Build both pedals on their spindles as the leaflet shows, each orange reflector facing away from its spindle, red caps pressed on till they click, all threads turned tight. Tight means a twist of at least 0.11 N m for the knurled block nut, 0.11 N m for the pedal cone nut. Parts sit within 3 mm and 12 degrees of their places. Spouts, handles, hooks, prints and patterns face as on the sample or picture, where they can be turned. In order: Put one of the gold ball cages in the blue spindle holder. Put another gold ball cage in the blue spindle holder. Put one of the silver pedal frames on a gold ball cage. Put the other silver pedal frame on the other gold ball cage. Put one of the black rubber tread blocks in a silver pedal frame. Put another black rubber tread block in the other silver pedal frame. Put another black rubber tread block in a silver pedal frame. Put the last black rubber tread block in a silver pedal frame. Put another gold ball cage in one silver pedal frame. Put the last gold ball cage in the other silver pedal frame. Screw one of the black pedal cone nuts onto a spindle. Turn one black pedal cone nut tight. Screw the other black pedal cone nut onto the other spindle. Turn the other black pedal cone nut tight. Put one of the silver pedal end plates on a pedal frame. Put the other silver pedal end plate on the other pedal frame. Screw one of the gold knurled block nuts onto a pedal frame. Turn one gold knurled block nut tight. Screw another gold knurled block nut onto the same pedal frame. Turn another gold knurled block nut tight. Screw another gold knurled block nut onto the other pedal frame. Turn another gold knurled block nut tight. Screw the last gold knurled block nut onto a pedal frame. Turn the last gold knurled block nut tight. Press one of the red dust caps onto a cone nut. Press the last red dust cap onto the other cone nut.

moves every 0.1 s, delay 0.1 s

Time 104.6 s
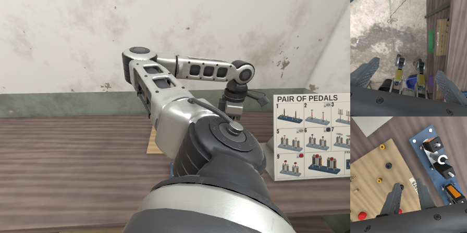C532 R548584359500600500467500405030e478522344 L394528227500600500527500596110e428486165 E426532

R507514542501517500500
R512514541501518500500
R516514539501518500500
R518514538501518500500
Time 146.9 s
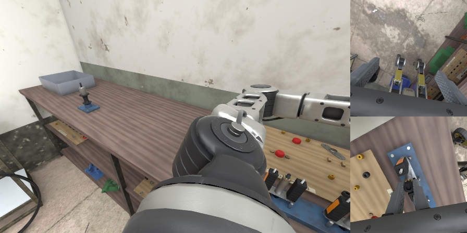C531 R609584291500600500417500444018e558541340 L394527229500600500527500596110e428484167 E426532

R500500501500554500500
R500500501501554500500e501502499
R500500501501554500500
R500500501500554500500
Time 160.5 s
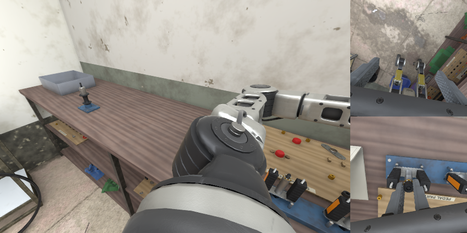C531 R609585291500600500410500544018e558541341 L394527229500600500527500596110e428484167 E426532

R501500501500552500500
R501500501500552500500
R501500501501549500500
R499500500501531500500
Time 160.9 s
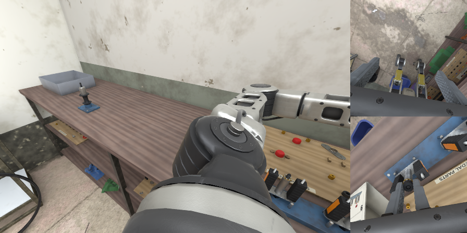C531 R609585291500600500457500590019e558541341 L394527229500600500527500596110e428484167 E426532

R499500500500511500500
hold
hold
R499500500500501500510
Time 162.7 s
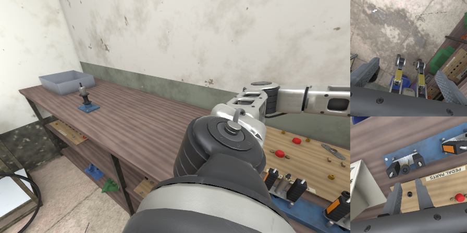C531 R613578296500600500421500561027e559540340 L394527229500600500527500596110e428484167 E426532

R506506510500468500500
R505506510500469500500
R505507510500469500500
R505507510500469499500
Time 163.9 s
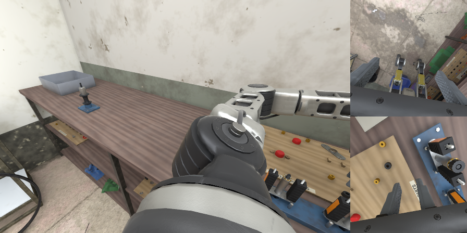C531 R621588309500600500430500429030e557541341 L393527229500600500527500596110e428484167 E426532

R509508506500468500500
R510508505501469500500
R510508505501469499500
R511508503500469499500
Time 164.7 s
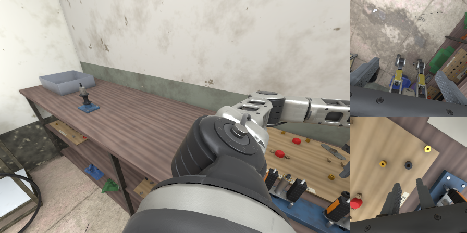C531 R630595313500600500520500402030e562545337 L394527229500600500527500596110e428484167 E426532

R511512499500471499500
R509513499500477500500
R506513499500484500500
R503508499500491500500
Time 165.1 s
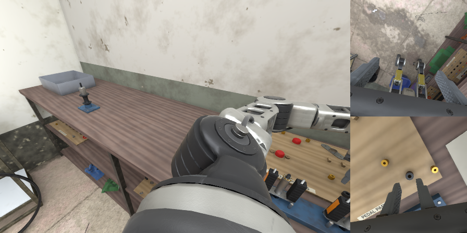C531 R635601313500600500561500421030e566548333 L394527229500600500527500596110e428484167 E426532

hold
hold
R500510501
R500519501
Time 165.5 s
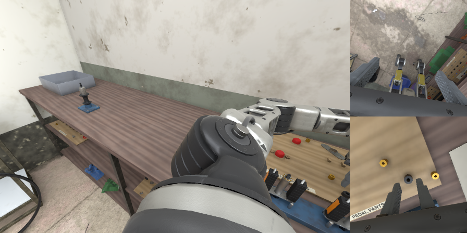C531 R635602313500600500565500424030e566548332 L393527229500600500527500596110e428484167 E426532

R500519501
R500513500
R500507500
R500502500
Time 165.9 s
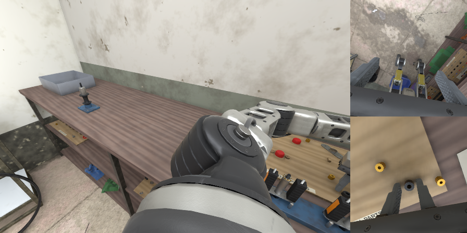C531 R635610313500600500565500424030e566550332 L393527229500600500527500596110e428484167 E426532

hold
R500500500500500500481
hold
hold
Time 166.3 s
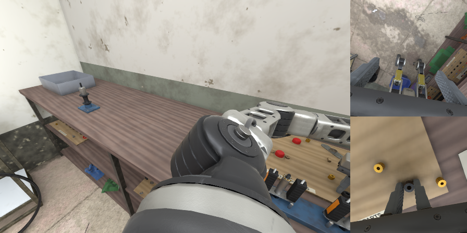C531 R635610313500600500565500424018e566550332 L393527229500600500527500596110e428484167 E426532

hold
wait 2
R496485500500497500500
R490470499500494500500
R482468499500489500500
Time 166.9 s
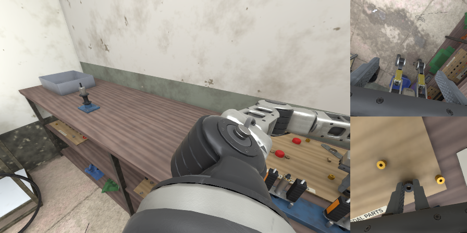C531 R634606313500600500567500426018e565550333 L393527229500600500527500596110e428484167 E426532

R476475499500484500500
R474479500500482500500
R474482499500483501500
R474483499500483501500
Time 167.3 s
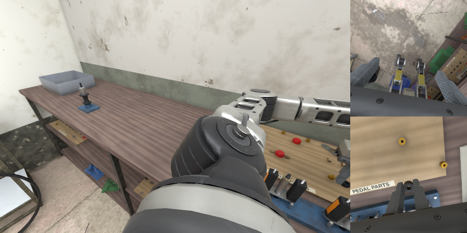C531 R622594313500600501584500446018e556544342 L393527229500600500527500596110e428484167 E426532

R473484499500482500500
R473486500500482500500
R473487499499482501500
R474486499499482501500
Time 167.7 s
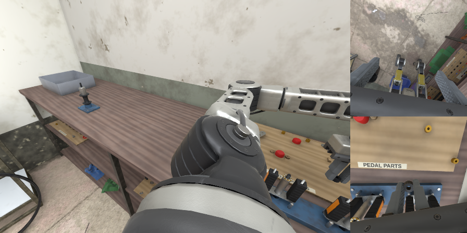C531 R612588312501600501595500468018e550540346 L393527229500600500527500596110e428484167 E426532

R474486499500483500500
R474486499500483500500
R474486499500482500500
R474487499500482500500
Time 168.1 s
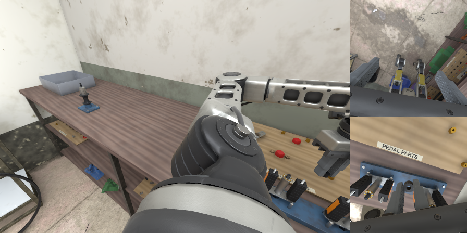C531 R598581312501600501600499498018e539535352 L394527229500600500527500596110e428484167 E426532

R473487499500483501500
R473488500499483501500
R474489500499482500500
R475490499500482500500
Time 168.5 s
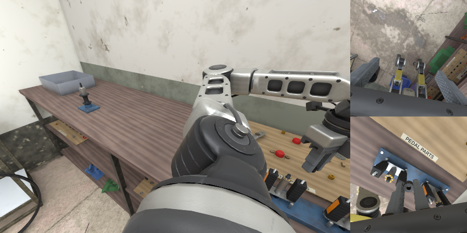C531 R588576312500600500598499522018e532531354 L393527229500600500527500596110e428484167 E426532

R476493499500483501500
R480499499500487501500
R486503500500492500500
R493504500500496500500
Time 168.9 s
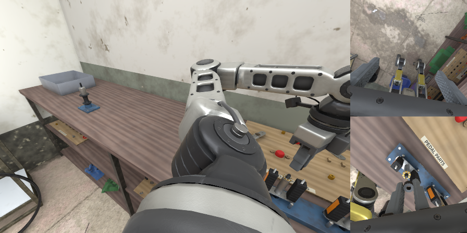C531 R578575311500600500590499544018e522528356 L394527229500600500527500596110e428484167 E426532

hold
hold
hold
R501509501
R502517501
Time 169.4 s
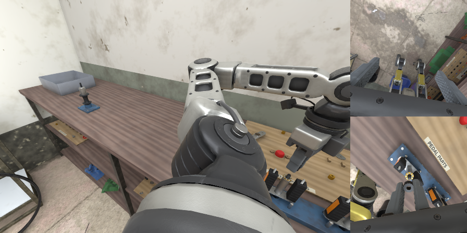C531 R577575311500600500589499545018e521527356 L393527229500600500527500596110e428484167 E426532

R501517501
R501513500499500500500
R500510500
R500507501
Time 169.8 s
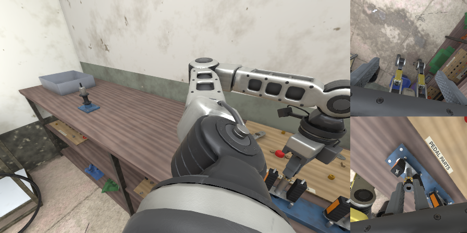C531 R578582311500600500589500545018e521527356 L393527229500600500527500596110e428484167 E426532

R500504500
hold
hold
R501501500501521500500
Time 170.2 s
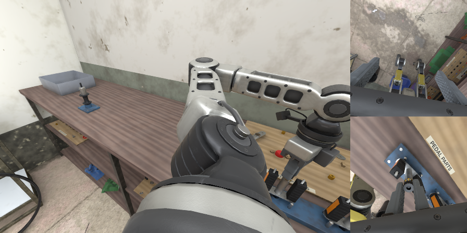C531 R578584311500600499589500545018e521527356 L394527229500600500527500596110e428484167 E426532

R501501500501543500500
R501501500500551500500
R501501500500551500500
R500501500500551500500
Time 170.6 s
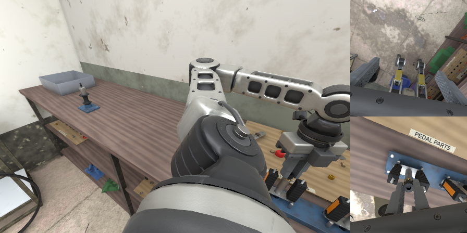C531 R578584311500600500597500477018e521527356 L393527229500600500527500596110e428484167 E426532

R500501500500552500500
R500501500500552500500
R500501500500552500500
R500501500500552500500
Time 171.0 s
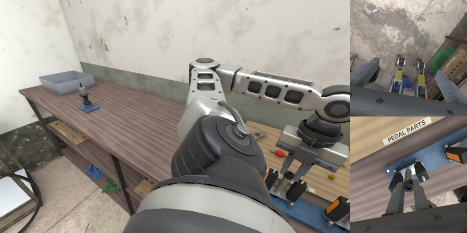C531 R578584311500600500553500415018e521527356 L393527229500600500527500596110e428484167 E426532

R500501500500552500500
R500501500500552500500
R500501501500551500500
R500501501500551500500
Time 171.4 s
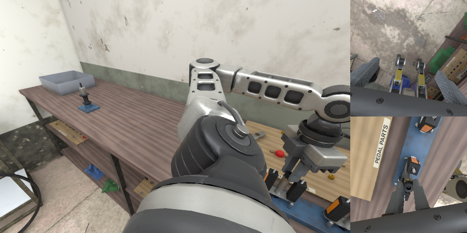C531 R578584311500600500478500402018e521527356 L393527229500600500527500596110e428484167 E426532

R500501501500552500500
R500501501500552500500
R500501501500551500500
R500501501501551500500
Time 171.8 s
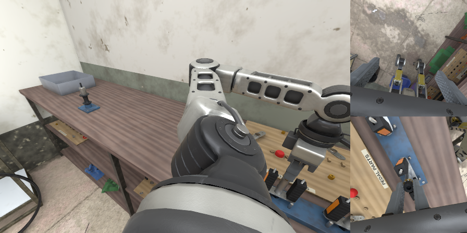C531 R578584311500600500416500445018e521527356 L393527229500600500527500596110e428484167 E426532

R500501502501552500500
R500501502500552501500
R500501502500551500500
R500501502501551500500
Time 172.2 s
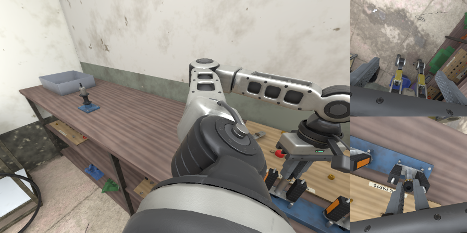C531 R578584311500600500401500511018e521528356 L394527229500600500527500596110e428484167 E426532

R501501502501552500500
R501501502501552500500
R501501502501551500500
R501501501500551500500
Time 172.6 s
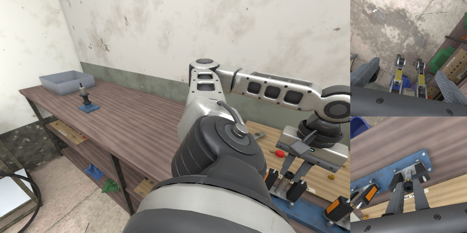C531 R578584311500600500437500577018e521528356 L394527229500600500527500596110e428484167 E426532

R501501501500552500500
R501501501501552500500
R501501501501548500510
R501501501500530500508
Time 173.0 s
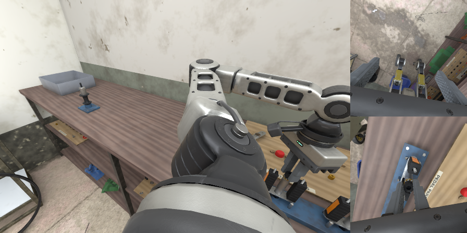C531 R578584311500600500517500599020e521528356 L394527229500600500527500596110e428484167 E426532

hold
hold
R500500500500497500500
R500500500500478500500
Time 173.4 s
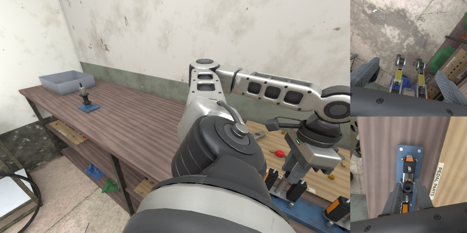C531 R578584312500600500525500597026e521528356 L393527229500600500527500596110e428484167 E426532

R500500500500457500500
R500499500500447499500
R500500500501446500500
R500500500500446500500
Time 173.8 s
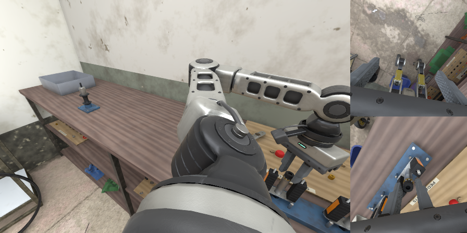C531 R578584312500600500462500593026e521528356 L393527229500600500527500596110e428484167 E426532

R501500500500446500500
R500500500500446500500
R500500500500446500500
R500500500500446500500
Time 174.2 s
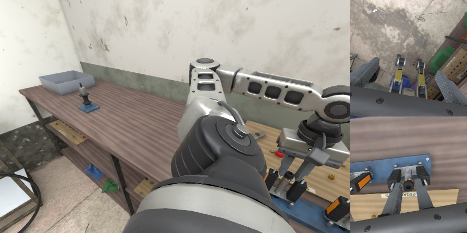C531 R578584312500600500406500535026e521527356 L394527229500600500527500596110e428484167 E426532

R500500500500446500500
R500500500500446499500
R500500500500446499500
R500500500500446500500
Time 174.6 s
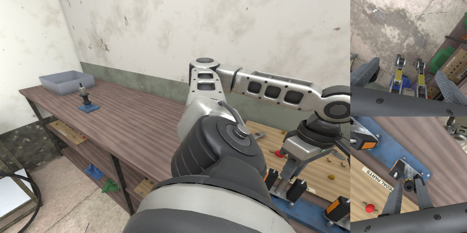C531 R578584311500600500416500446026e521527356 L393527229500600500527500596110e428484167 E426532

R500500500500446500500
R500500500500446500500
R500500500500446500500
R500500500500446500500
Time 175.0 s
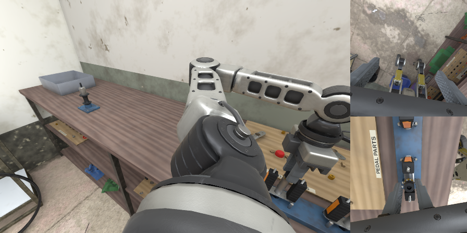C531 R578584311500600500472500404026e521527356 L393527229500600500527500596110e428484167 E426532

R500500500500446500500
R500500500500446500500
R500500500500446500500
R500500500500446500500
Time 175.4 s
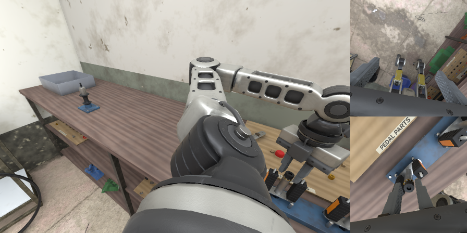C531 R578584311500600500552500414026e521526356 L393527229500600500527500596110e428484167 E426532

R500500500500446500500
R500500500500446500500
R500500500501446500500
R500500500501446500500
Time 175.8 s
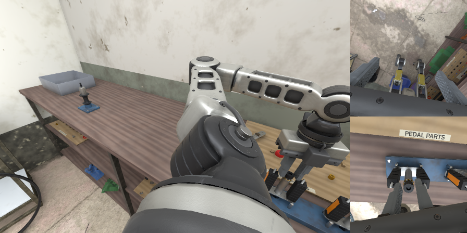C531 R578584312500600500598500480026e521526356 L393527229500600500527500596110e428484167 E426532

R500500500500450500500
R500500500500469500500
R500500500500489500500
hold
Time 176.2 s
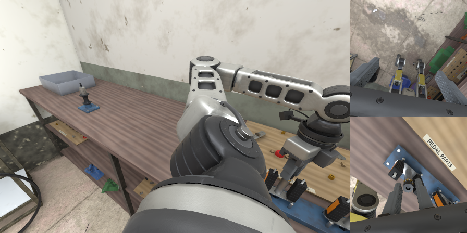C531 R578584312500600500593500537026e521526356 L393527229500600500527500596110e428484167 E426532

R500500500500500500485
hold
hold
hold
